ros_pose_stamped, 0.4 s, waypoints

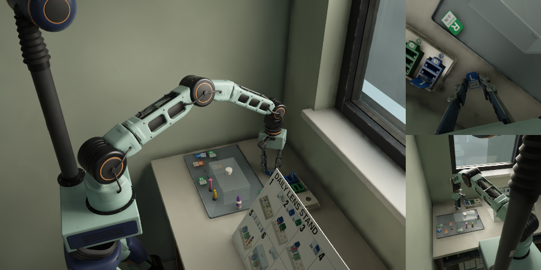R 657 192 24, 0 0 -100, -79 62 0, 35. Base. Camera 63 -978 1110, 22 79 -58, 96 -29 -4
pose: {position: {x: 0.6571, y: 0.1920, z: 0.0237}, orientation: {x: 0.436, y: -0.900, z: 0.001, w: 0.000}}
gripper: {position: 0.0350}
base: {forward: 0.0000, left: 0.0000, turn_left: 0.000}

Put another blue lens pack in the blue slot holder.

pose: {position: {x: 0.6576, y: 0.1911, z: 0.0383}, orientation: {x: 0.436, y: -0.900, z: -0.007, w: -0.013}}
base: {forward: -0.0001, left: 0.0000, turn_left: 0.000}
